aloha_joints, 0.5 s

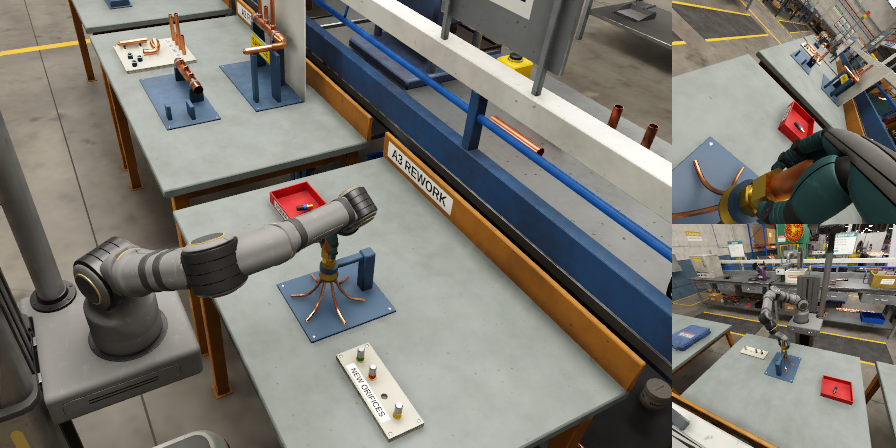R joints 60 62 77 88 -25 65 -73, 502 7 165, 0 0 -100, 11 99 0, 27, tips 13 19 104, 20 58 105, 5 58 105. Torso joints 555. Base. Camera 54 -862 1024, 37 69 -63, 89 -45 3
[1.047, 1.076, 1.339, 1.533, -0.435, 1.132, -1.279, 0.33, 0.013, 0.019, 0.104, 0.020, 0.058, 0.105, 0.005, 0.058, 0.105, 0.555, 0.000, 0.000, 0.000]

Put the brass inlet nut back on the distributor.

[1.009, 0.350, 1.011, 2.070, -0.269, 0.281, -0.143, 0.15, 0.014, 0.035, 0.100, 0.019, 0.049, 0.103, 0.005, 0.051, 0.103, 0.555, 0.000, 0.000, 0.000]
